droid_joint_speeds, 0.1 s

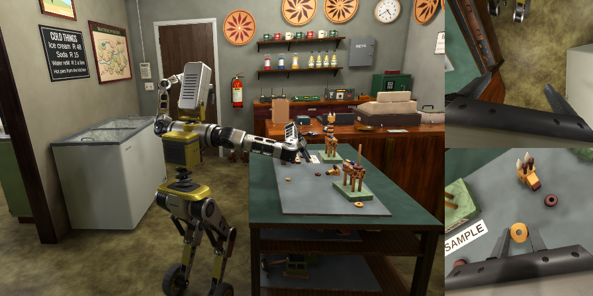R joints 43 73 -35 99 -132 105 95, 418 -534 68, 6 -50 -86, -99 -12 0, 36. L joints 148 23 -129 67 140 -104 32, 448 191 368, 0 0 -100, 0 100 0, 110. Torso joints 347. Base. Camera -1117 -907 635, 81 50 -30, 52 -86 -5

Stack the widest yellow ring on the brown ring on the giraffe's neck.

[-0.29, 0.84, 0.22, 0.16, 0.62, -0.40, -0.24, 0.71, -0.01, 0.00, 0.00, -0.01, 0.00, 0.00, -0.01, 0.00, 0.000, 0.000, 0.000, 0.00]
